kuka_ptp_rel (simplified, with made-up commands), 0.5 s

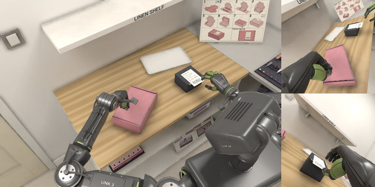R joints 48 77 -77 125 -36 -43 109, 514 -276 898, 74 10 -66, 65 11 75, 30, tips 15 25 124, 21 69 125, 4 69 125, -12 70 122, -27 72 109. L joints 90 56 -83 104 85 -55 22, 524 172 947, -2 -15 -99, -86 50 -6, 0, tips 14 -41 124, 21 -51 126, 4 -50 125, -12 -51 122, -28 -53 109. Torso joints 341. Base. Camera -135 352 1846, 60 -23 -77, -42 -90 -6

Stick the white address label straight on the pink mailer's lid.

R: PTP_REL {A1 -4.73, A2 -9.68, A3 0.77, A4 -13.14, A5 -17.76, A6 -1.32, A7 11.91}
L: PTP_REL {A1 0.04, A2 0.06, A3 0.02, A4 0.12, A5 -0.02, A6 -0.03, A7 0.07}
L: GRIP(0.1)
L: SET_thumb({thumb_x 0.0, thumb_y 1.7, thumb_z -0.3})
